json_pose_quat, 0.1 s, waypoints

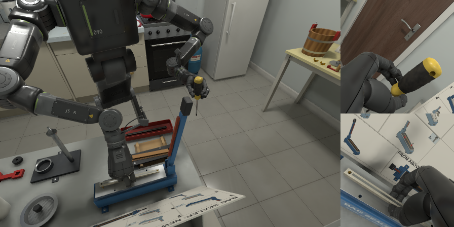R 548 -149 83, 1 -1 -100, 97 -24 1, 8, tips 15 35 124, 23 58 125, 7 57 125, -10 42 56, -22 41 51. L 444 218 237, 81 -55 -20, -56 -83 0, 20, tips 14 -29 124, 24 -63 125, 6 -65 125, -10 -43 56, -22 -42 51. Base. Camera 877 -176 659, -63 38 -68, 52 85 -1
{"right": {"position": [0.548, -0.149, 0.083], "rotation": [0.006, 0.786, 0.618, 0.000], "gripper": 0.008, "thumb": [0.015, 0.035, 0.124], "index": [0.023, 0.058, 0.125], "middle": [0.007, 0.057, 0.125], "ring": [-0.010, 0.042, 0.056], "little": [-0.022, 0.041, 0.051]}, "left": {"position": [0.444, 0.218, 0.237], "rotation": [0.186, 0.742, -0.226, 0.603], "gripper": 0.020, "thumb": [0.014, -0.029, 0.124], "index": [0.024, -0.063, 0.125], "middle": [0.006, -0.065, 0.125], "ring": [-0.010, -0.043, 0.056], "little": [-0.022, -0.042, 0.051]}, "base": [0.000, 0.000, 0.000]}

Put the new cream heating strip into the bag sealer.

{"right": {"position": [0.548, -0.149, 0.081], "rotation": [0.002, 0.789, 0.614, 0.001], "gripper": 0.000, "thumb": [0.016, 0.044, 0.121], "index": [0.023, 0.054, 0.124], "middle": [0.006, 0.053, 0.123], "ring": [-0.010, 0.043, 0.056], "little": [-0.021, 0.041, 0.051]}, "left": {"rotation": [0.188, 0.741, -0.229, 0.602], "gripper": 0.006, "thumb": [0.017, -0.046, 0.119], "index": [0.023, -0.056, 0.123], "middle": [0.006, -0.058, 0.123], "little": [-0.021, -0.042, 0.051]}, "base": [0.001, 0.000, 0.000]}
